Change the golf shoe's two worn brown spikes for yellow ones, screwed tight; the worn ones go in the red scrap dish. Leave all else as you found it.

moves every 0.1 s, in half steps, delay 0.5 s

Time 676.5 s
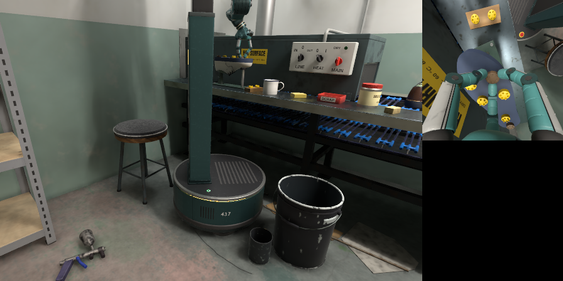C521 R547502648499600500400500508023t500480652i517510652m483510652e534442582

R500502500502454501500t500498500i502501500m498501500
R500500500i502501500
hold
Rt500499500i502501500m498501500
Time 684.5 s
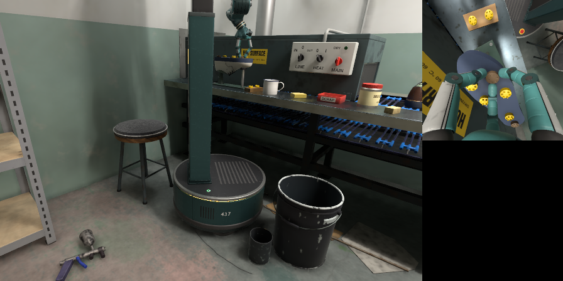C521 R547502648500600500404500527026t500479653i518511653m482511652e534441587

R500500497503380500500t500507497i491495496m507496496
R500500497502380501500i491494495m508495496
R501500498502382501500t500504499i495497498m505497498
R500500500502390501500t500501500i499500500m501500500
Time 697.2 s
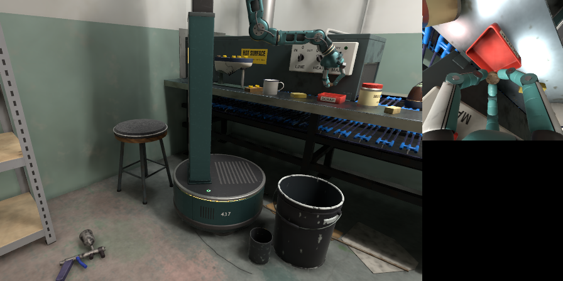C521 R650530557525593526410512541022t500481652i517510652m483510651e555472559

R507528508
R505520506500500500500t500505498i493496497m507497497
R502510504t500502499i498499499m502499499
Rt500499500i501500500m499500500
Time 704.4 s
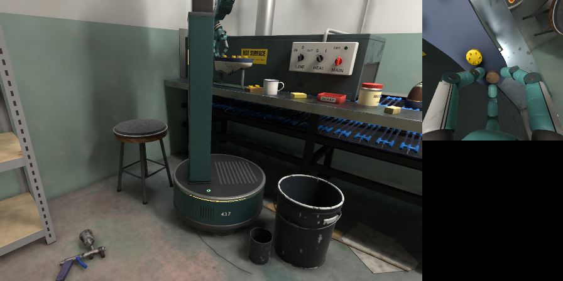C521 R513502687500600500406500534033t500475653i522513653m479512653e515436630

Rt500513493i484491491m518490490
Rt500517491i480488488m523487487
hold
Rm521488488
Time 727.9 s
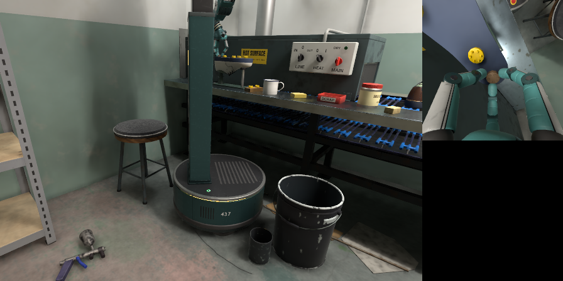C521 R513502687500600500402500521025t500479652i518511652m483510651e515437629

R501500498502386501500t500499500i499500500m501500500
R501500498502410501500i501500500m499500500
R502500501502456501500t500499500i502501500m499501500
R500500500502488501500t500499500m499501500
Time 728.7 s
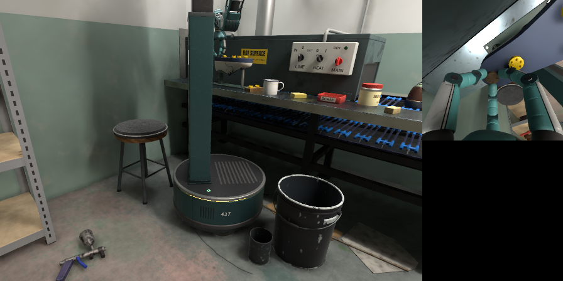C521 R513502687500600500471500404025t500479652i518510652m482510652e524459608

R499496502498612499500
R499496502501614498500t500499500
R499498502501614498500t500499500i501501500m499501500
R499500502500614500500t500502501i499499501m501499501
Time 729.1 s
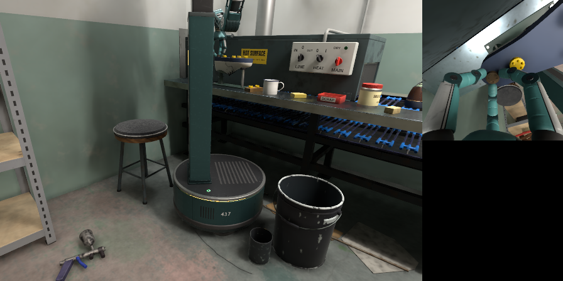C521 R513502687500600500473500404028t500478652i519511652m481511652e524460607

R500502500500612500500t500501500i499499500m501499500
R502502501498606499500t500504498i494497498m506497498
R503500500498568499500t500503500i497498500m503499500
R501498498498518499500t500503499i497498499m503498499
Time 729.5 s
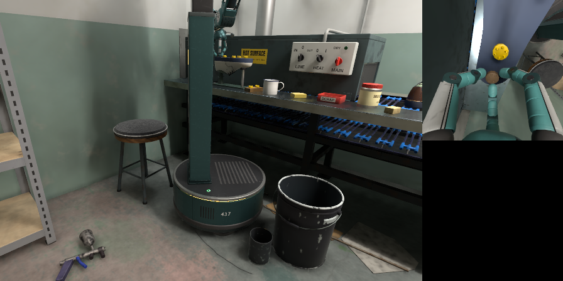C521 R513501687499600500411500454030t500477652i520512652m480511652e519453615

R498502499500456500500t500505498i493496497m506496497
R498502499500410503500t500507497i490494495m510494495
R498500499502390501500
R498500499500386500500
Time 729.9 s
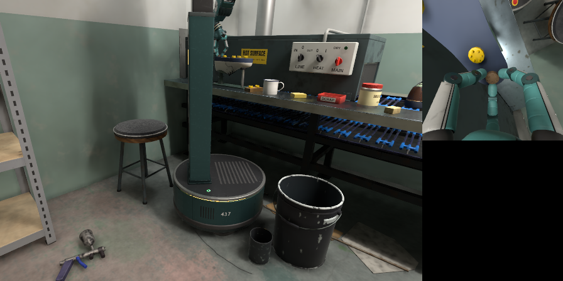C521 R513502687500600500403500523026t500478652i518511652m482511652e515438628

R500500497500384500500m508495496
R501500498502384501500t500505498i494496497m506497497
R501500498502384501500t500502499i498499499m502499499
R501500498503400500500t500499500i501500500m499500500
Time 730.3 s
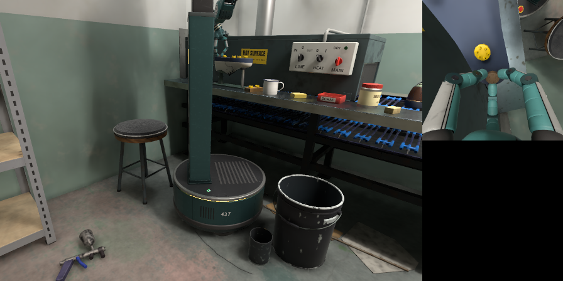C521 R513502687499600500400499502023t500480652i517510652m483510651e516443625

R501500498503478500500t500499500i501501500
R498498499502562501500t500498500i502501500m499501500
R497498500500604500500
R499498502500612500500
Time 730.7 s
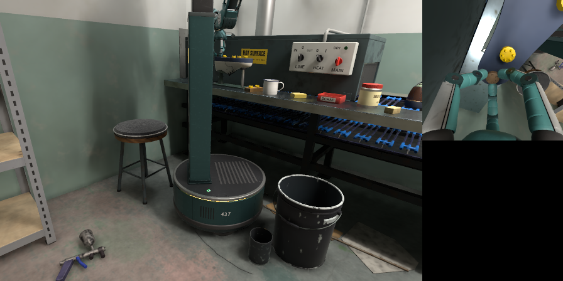C521 R513502687499600499439499420023t500480652i517510652m483510651e520455612

R499498502500614500500
R502498501500614500500t500501501i499499501m501500501
R502500501498612499500t500501500i499499500m501500500
R502502501498606499500t500504499i494497498m506497498
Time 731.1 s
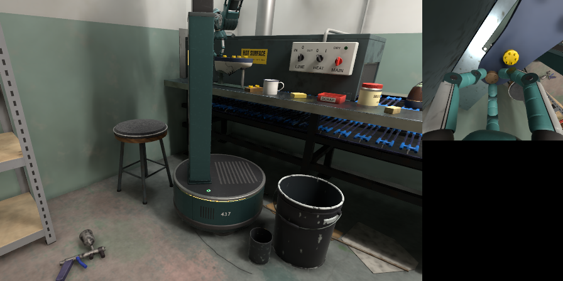C521 R513501687499600500438499422027t500477652i519511652m481511652e522458610

R503502500500568497500t500508496i490494495m510494495
R501500498500518497500t500508497m510494496
R500500500500456500500i491495496
R500500500500410503500t500505499i493496497m508496497
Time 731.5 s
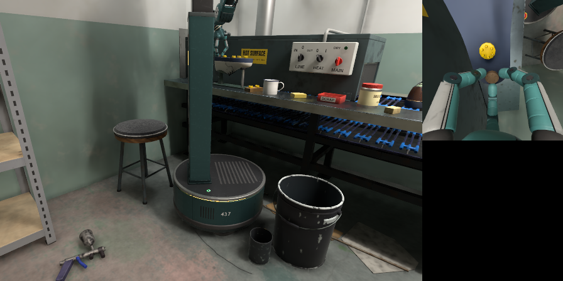C521 R513501687499600500400499494028t500478652i519511652m481511652e516447621

R501500498500390503500t500504498i494497497m506497497
R501502498502386501500t500505498i493496497m507496497
R500502500501386498500t500506497i492495496m509495495
R501500498501386498500t500505498i493496497m507496497
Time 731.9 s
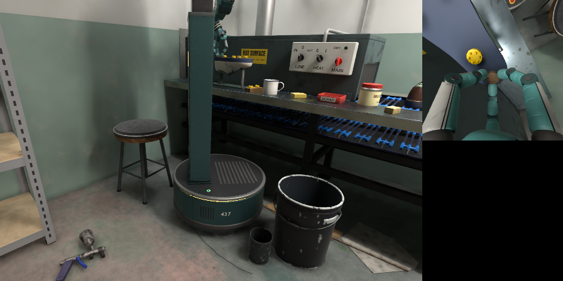C521 R513502687500600500404500529023t500480651i517510651m483510651e515436630

R501500498502386501500t500502499i498499499m502499499
R501500498502394501500t500499500i501500500m499500500
R500500500502432501500t500499500i501501500m499501500
R500502500502474501500t500498500i502501500m498501500
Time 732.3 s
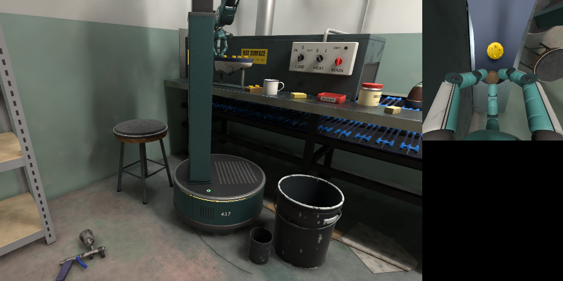C521 R513502687499600499408499461023t500480651i517510651m483510652e517450618

hold
R500500500
Rm499501500
Rt500499500i501501500m498501500
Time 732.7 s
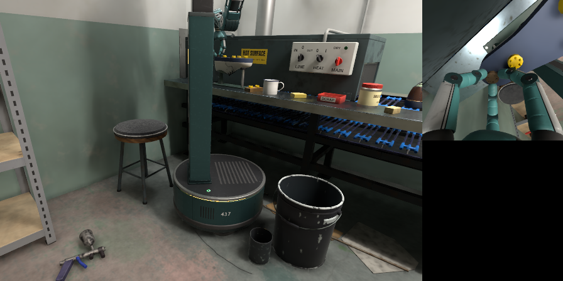C521 R513502687500600500472500404025t500479652i518510651m482510652e523459608

R501500498498526499500t500499501i502501501
R500498500498570499500t500499501m499501501
R497496500498602499500t500499501
R497496500501612498500t500499500
R499498502501614498500
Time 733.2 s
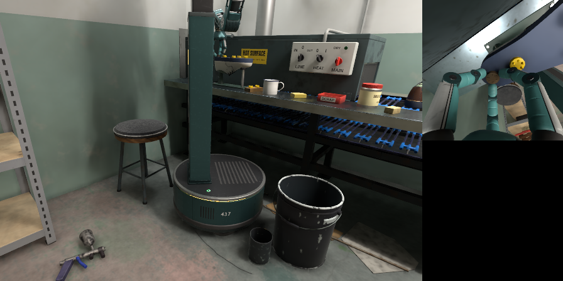C521 R513502687499600500477500403029t500477652i519511651m481511652e524460607

R502500501500614500500
R502500501500612500500t500505500i496498500m504497500
R502502501498612499500t500504499i496498498m505497498
R502502501498588499500t500501500i499499500m502499500
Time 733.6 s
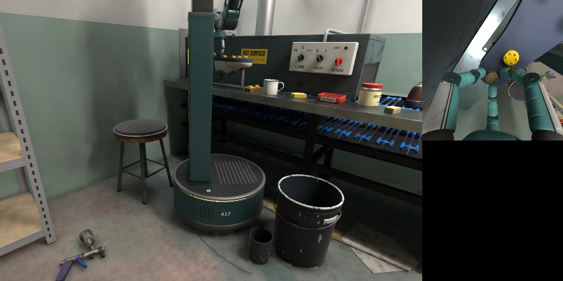C521 R513501687499600499438499422032t500476653i521512652m479512653e521456611

R501500498498544499500t500501500i499499500m502499500
R500500500500488500500t500504499i495497499m505497498
R498500499500432500500t500508497i490494496m510494495
R500502497502396501500i491495496
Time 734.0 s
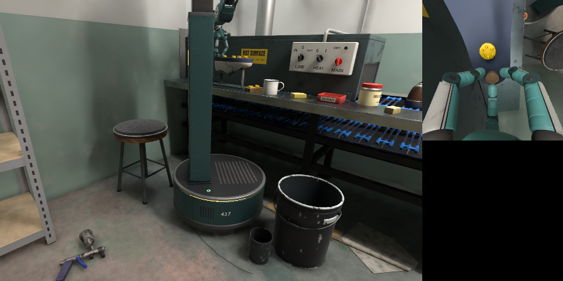C521 R513502687499600500400499494031t500476652i520512652m480512653e516445623

R501500498502386501500t500505498i493496497m507496497
R501500498500386500500t500506497i493496496m508496496
R501500498500386500500i491495496m509495496
R501500498502386501500t500503499i496497498m505497498
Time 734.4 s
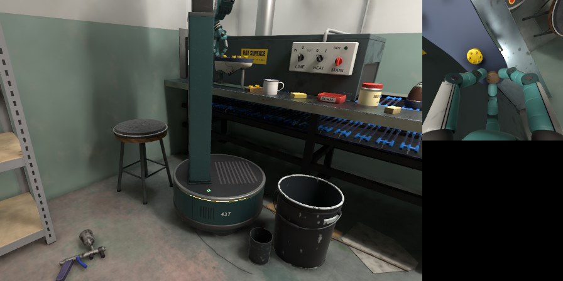C521 R513502687500600500404500528025t500479652i518510652m483510652e515437629

R501500498502386501500t500500501i500500501m500500501
Rt500499500i501501500m499501500
R501500498502524501500t500499500i502501500m499501500
R498500499500590500500t500498499m499501499
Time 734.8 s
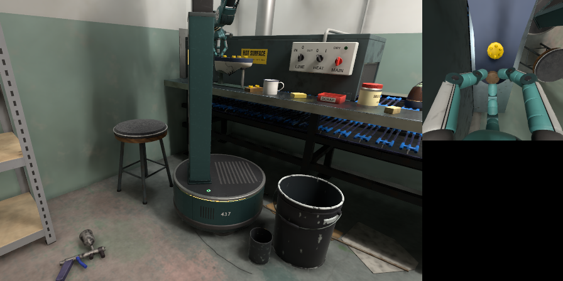C521 R513502687499600499408499461023t500480652i517510652m483510652e518452616

R499498502500612500500i502501500
R499496502501614498500t500499500
R499498502501614498500i501501500m499501500
R500500503500614500500t500503501i497498501m502499501
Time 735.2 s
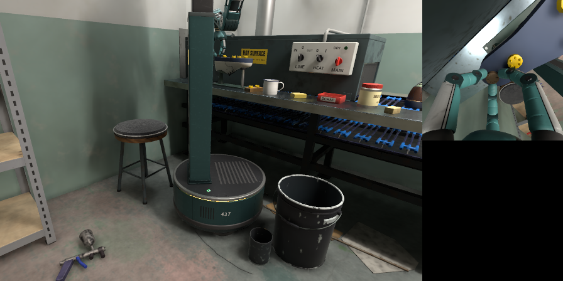C521 R513502687500600499464499407025t500479652i518510652m482510653e523459609

R502502501500612500500t500501500i498499500m501499500
R502500501498588499500t500504498i493496497m506496497
R501500498498544499500t500501499i498499499m501499499
R500500500500488500500t500504499i495497498m505497498
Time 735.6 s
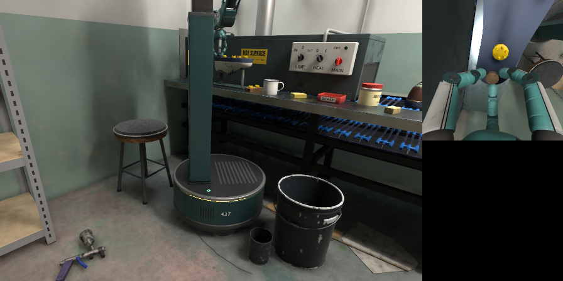C521 R513501687500600500411499454029t500477652i520511652m481511652e518452616

R500500500502432501500t500506498i491495496m509495496
R500500500502398501500i492495496m508496497
R500500500500386500500i492495496
R500500500500386500500t500506498i491495496m508495497
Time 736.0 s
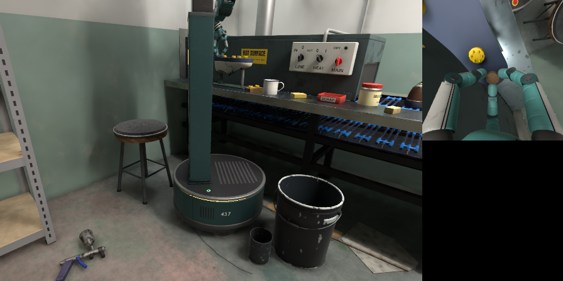C521 R513502687500600500404500529025t500479652i518510652m482510652e515437629

R501500498500386500500t500507498i490494496m509495496
R501500498500386500500t500503499i495497498m505497498
R501500498502386501500t500500499i500500499m499500500
R501500498502412501500t500499500i501501500
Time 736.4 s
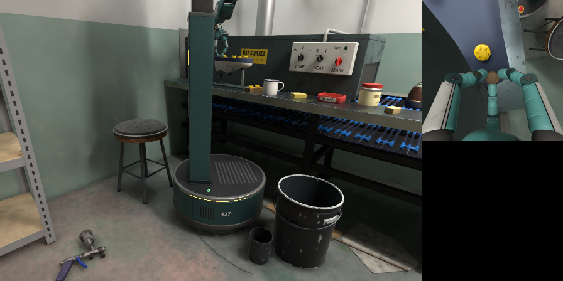C521 R513502687499600500400499491023t500480651i517510652m483510651e516445623

R501500498503456500500t500498500i501501500m498501500
R500500500t500498500i502501500
hold
Ri502501500m499501500
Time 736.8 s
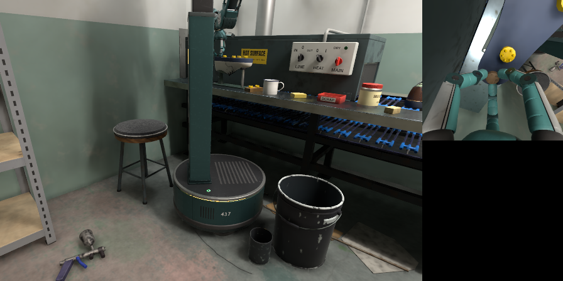C521 R513502687500600499440499420023t500480652i517510652m483510652e521457611

R501500498497526500500t500499500i502501500m498501500
R501498498497570500500
R500498500498600499500t500499500
R499498502500612497500t500499501
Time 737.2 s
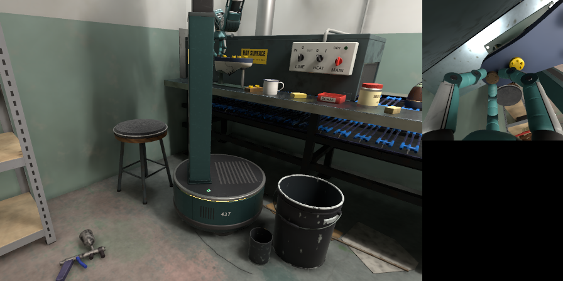C521 R513502687500600500476500403027t500478652i518511652m481511652e524460607

R499498502501614498500
R499498502501614498500
R500500500500612500500t500505500i496498500m503498500
R499502502500612500500
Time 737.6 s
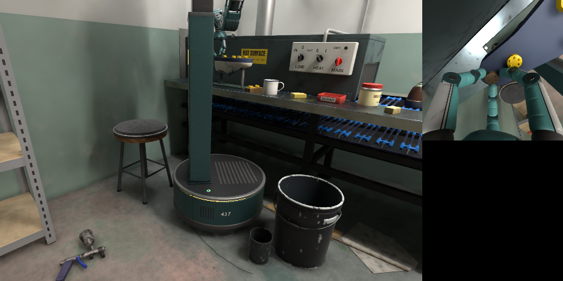C521 R513501687499600499455499411031t500477652i521512652m480512652e522458609

R502502501498588499500m503498501
R503500500498544499500t500503499i497498499m503498499
R500500500500488500500t500505497i493496496m507496496
R498500499500432500500m506497496
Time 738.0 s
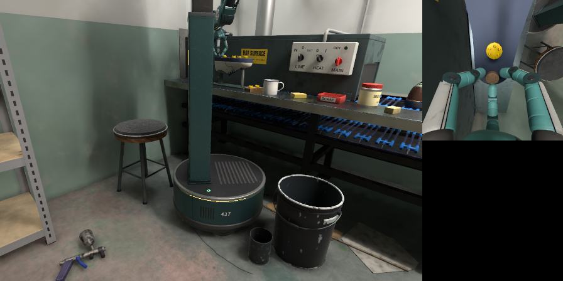C521 R513501687500600500407500464032t500476653i521512652m479512652e517448620

R498500499500398500500t500506498i492496497m507496497
R500500500502386501500
R500500500502384501500t500507498i492495497m508496497
R500500497502386501500t500508497i490494495m509495496
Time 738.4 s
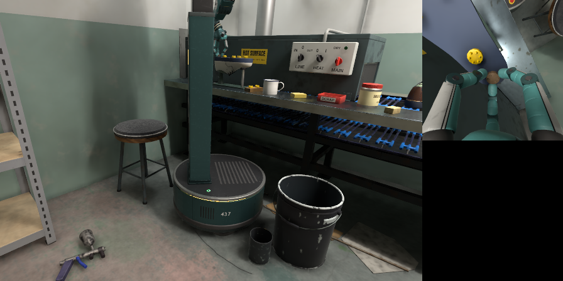C521 R513502687500600499405500532026t500480653i518511652m482511653e515436630

R500500497500386500500t500504498i495497498m505497498
R501500498500386500500t500500499i501500500m500500499
R501500498502438501500t500499500i501501500m499501500
R501498498502528501500t500498500i502501500m499501500
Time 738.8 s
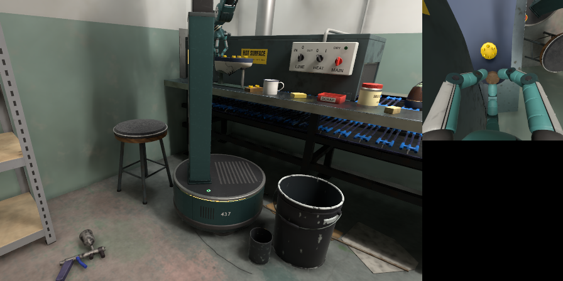C521 R513502687500600499404499471023t500481652i517510652m483510652e517448620

R498500499500594500500t500502499i497498499m504498499
R497500500498616499500t500507498i492496497m508495497
R500500500500594497500t500508497i490495496m509495496
R502500501501546498500t500509497i491495496m509495496
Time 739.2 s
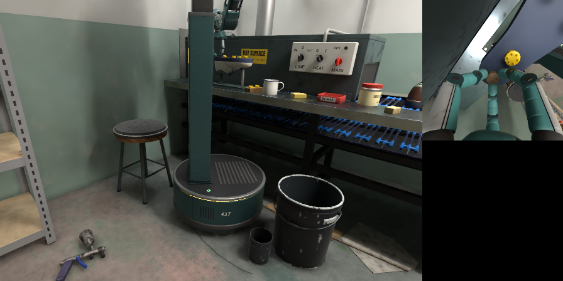C521 R513502687500600499458499409024t500480652i518510652m483510652e522458609

R502500501500486500500t500507497i493496497m508496497
R501500498499428502500t500508497i491495496m508495496
R501500498499394502500t500507498i492495497m507496497
R501500498500382500500t500506497i494496497m506496497
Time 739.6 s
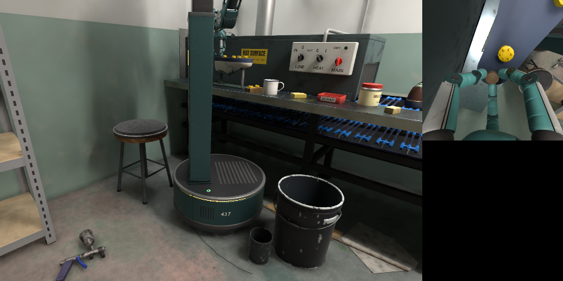C521 R513502687499600499421499438024t500479652i517510652m483510652e519454614

R502500501502408501500t500503499i497498499m503498499
R502500501502454501500t500500499i500500499m501500500
Rt500499500i501500500m499500500
Rt500499500i501501500m499501500
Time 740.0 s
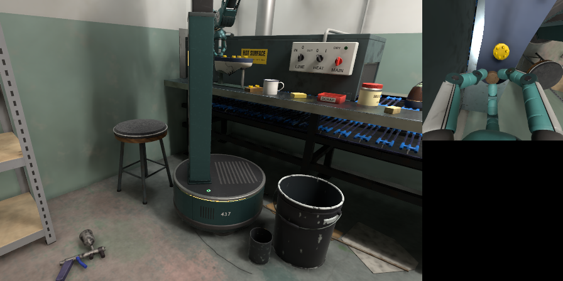C521 R513502687500600499423499436022t500480652i516509651m483510652e519454614

Rt500498500i502501500m498501500
hold
hold
Rt500499500i501501500
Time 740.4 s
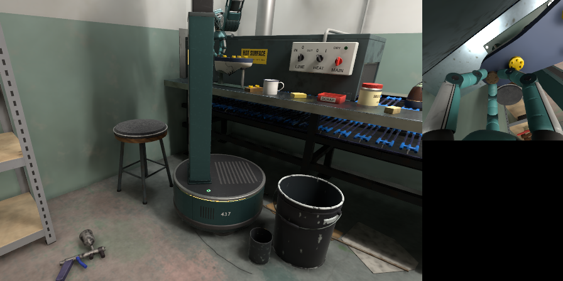C521 R513502687500600499476499403024t500479652i517510652m483510652e524459608

Rt500499500i502501500m499501500
hold
Rm498501500
hold
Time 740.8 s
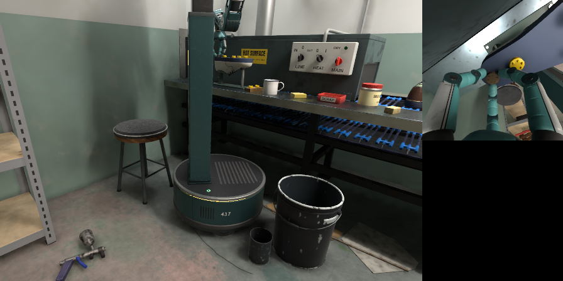C521 R513502687500600499476499403028t500477652i519511652m481511652e524460608

hold
R498500499500546500500
R498498499500592500500
R499496502501610498500
R499496502501612498500
R499498502500614500500
R502500501498614499500t500502500i499499500m502499500
R502502501498614499500t500504500i497498500m504498500
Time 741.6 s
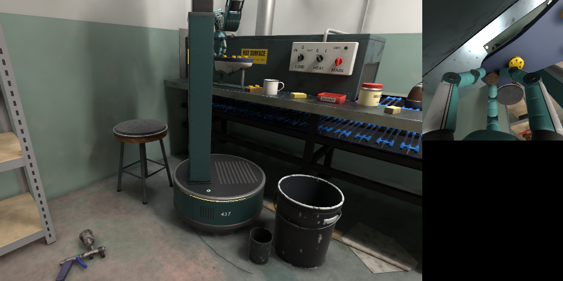C521 R513502687500600499473499404033t500476652i521512652m479512652e523459609

R500502500500606497500t500504500
R501500498501568498500t500504500i497498500m504498500
R501500498500526500500t500501500i501500500m501500500
Rt500503499i497498499m504498498
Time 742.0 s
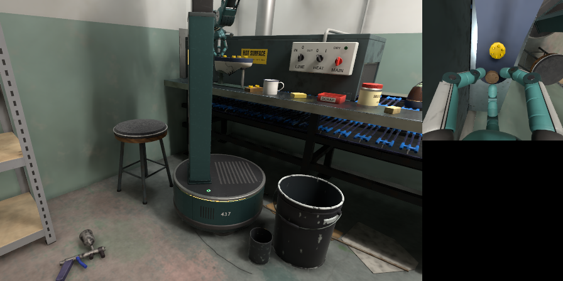C521 R513501687499600500412499453033t500476652i521512652m478512652e517450618

R498500499499494502500t500506497i492495496m508495496
R500500500500468500500m509495496
R500500500500440500500t500504498i495497498m507496497
R498498499500426500500
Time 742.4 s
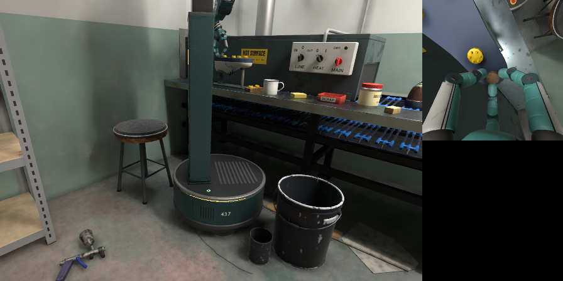C521 R513502687500600500405500532026t500479653i518511652m482511652e515436629

R498498499500424500500
R500498500500424500500t500505498
R500498500502424501500t500506497i493496497m508495496
R500498497502424501500t500507497i492496496
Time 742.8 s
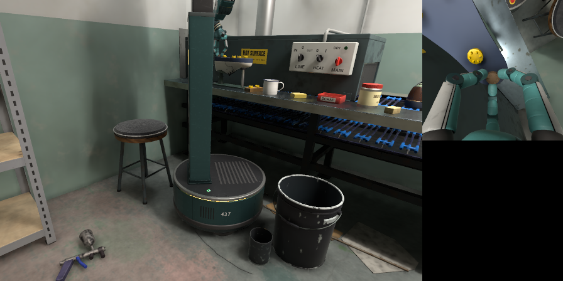C521 R513502687500600500405500530023t500481652i517510651m483510652e515438629

R500498497502424501500
R500498500500424500500i492495496m509494495
R500498500500426500500
R500498497502426501500
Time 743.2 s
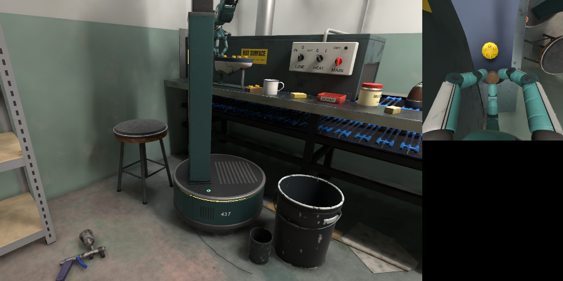C521 R513502687500600499404500471023t500480652i517510652m483510652e517448620

R501498498502430501500
R501498498500456500500
R500496500500484500500
R500492500
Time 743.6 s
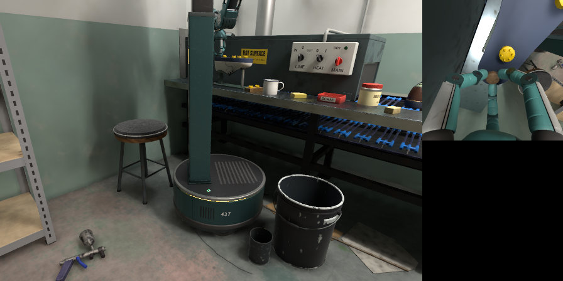C521 R513502687500600499435499424023t500481652i517510651m483510652e520456612

R500490500500500500500
R500486500
R500486500
hold
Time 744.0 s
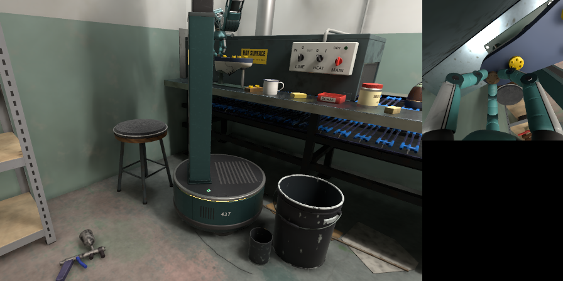C521 R513501687500600500474500404023t500481652i517510651m483510652e524460608

hold
R501500498
hold
R501496498
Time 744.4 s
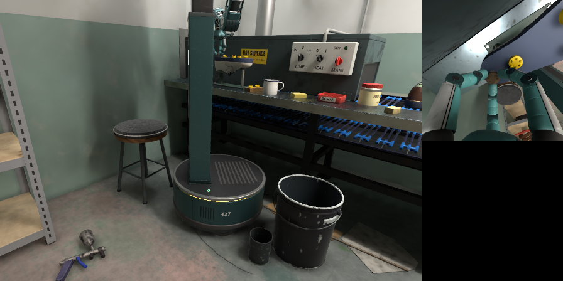C521 R513499687500600500477500403023t500481652i517510651m483510652e524459608

R505482494500502500500
R508466486500506500500
R518460466498516499500
R532462444498524499500
R547472423498534499500
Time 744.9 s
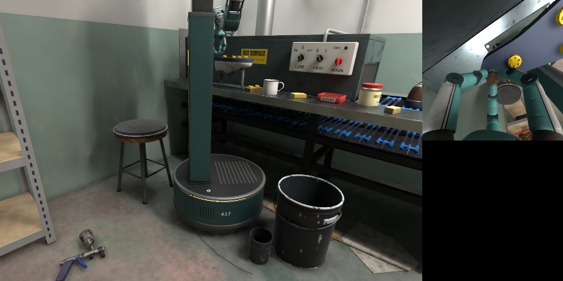C521 R513498687500600500477500403023t500481652i517510651m483510652e524459608

R559482410499540502500
R568492404499544504500i492495496m508494496
R577500403499546504500
R581506403499546504500
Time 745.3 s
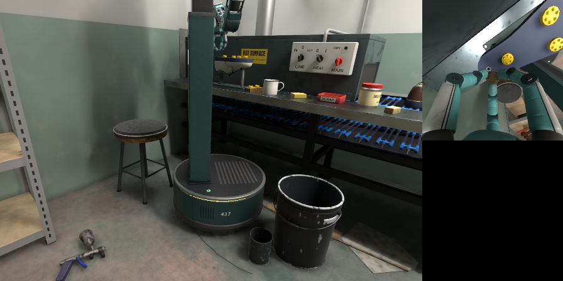C521 R515492683500600500471500404023t500481652i517510651m483510652e524460607

R583510407501544506500
R585516409501544506500
R587520410499544504500i492495496m508494496
R585524411500544503500i492495496m508494496
